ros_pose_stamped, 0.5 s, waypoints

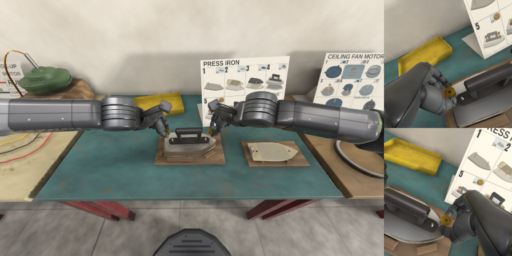R 504 -80 100, -2 29 -96, 100 6 0, 10, tips 15 29 124, 15 63 125, 6 45 63, -10 42 56, -22 42 51. L 497 99 100, 2 -30 -96, -100 -5 0, 9, tips 15 -30 124, 15 -64 125, 6 -45 63, -10 -43 55, -22 -42 51. Base. Head 0 37. Camera 166 0 478, 68 0 -73, 0 -100 0
right_pose: {position: {x: 0.5037, y: -0.0803, z: 0.0996}, orientation: {x: -0.679, y: -0.719, z: -0.102, w: 0.108}}
right_gripper: {position: 0.0098}
right_thumb: {thumb_x: 0.0149, thumb_y: 0.0293, thumb_z: 0.1240}
right_index: {index_x: 0.0153, index_y: 0.0631, index_z: 0.1249}
right_middle: {middle_x: 0.0065, middle_y: 0.0451, middle_z: 0.0628}
right_ring: {ring_x: -0.0104, ring_y: 0.0425, ring_z: 0.0559}
right_little: {little_x: -0.0221, little_y: 0.0421, little_z: 0.0510}
left_pose: {position: {x: 0.4972, y: 0.0991, z: 0.0999}, orientation: {x: 0.718, y: -0.680, z: 0.110, w: 0.102}}
left_gripper: {position: 0.0090}
left_thumb: {thumb_x: 0.0151, thumb_y: -0.0301, thumb_z: 0.1239}
left_index: {index_x: 0.0154, index_y: -0.0637, index_z: 0.1245}
left_middle: {middle_x: 0.0064, middle_y: -0.0446, middle_z: 0.0627}
left_ring: {ring_x: -0.0100, ring_y: -0.0434, ring_z: 0.0555}
left_little: {little_x: -0.0220, little_y: -0.0416, little_z: 0.0507}
base: {forward: 0.0000, left: 0.0000, turn_left: 0.000}
head: {pan: 0.000, tilt: 0.649}

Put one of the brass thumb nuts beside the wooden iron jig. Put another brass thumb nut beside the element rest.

right_pose: {position: {x: 0.5437, y: -0.1803, z: 0.0796}, orientation: {x: -0.681, y: -0.717, z: -0.102, w: 0.109}}
right_gripper: {position: 0.0000}
right_thumb: {thumb_x: 0.0171, thumb_y: 0.0427, thumb_z: 0.1202}
right_index: {index_x: 0.0172, index_y: 0.0509, index_z: 0.1211}
right_middle: {middle_x: 0.0064, middle_y: 0.0444, middle_z: 0.0626}
right_ring: {ring_x: -0.0107, ring_y: 0.0427, ring_z: 0.0557}
right_little: {little_x: -0.0212, little_y: 0.0407, little_z: 0.0520}
left_pose: {position: {x: 0.5472, y: 0.1891, z: 0.0799}, orientation: {x: 0.718, y: -0.680, z: 0.110, w: 0.102}}
left_gripper: {position: 0.0000}
left_thumb: {thumb_x: 0.0161, thumb_y: -0.0427, thumb_z: 0.1198}
left_index: {index_x: 0.0170, index_y: -0.0526, index_z: 0.1212}
left_ring: {ring_x: -0.0101, ring_y: -0.0437, ring_z: 0.0553}
left_little: {little_x: -0.0217, little_y: -0.0416, little_z: 0.0506}
base: {forward: 0.0005, left: -0.0005, turn_left: -0.001}
